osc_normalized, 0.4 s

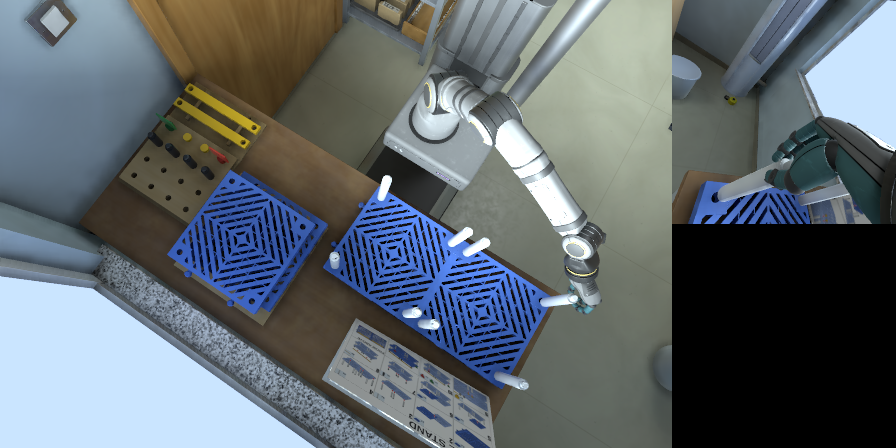R 332 535 203, 5 9 -99, 51 85 11, 13, tips 13 25 105, 17 47 104, 3 54 106. Base. Camera 700 88 1264, -18 -13 -98, -56 83 -1

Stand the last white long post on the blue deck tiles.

[-0.039, -0.001, -0.045, 0.000, 0.000, 0.000, 1.00, -0.005, -0.029, 0.008, 0.001, 0.016, 0.003, -0.003, 0.012, 0.006, 0.000, 0.000, 0.000]
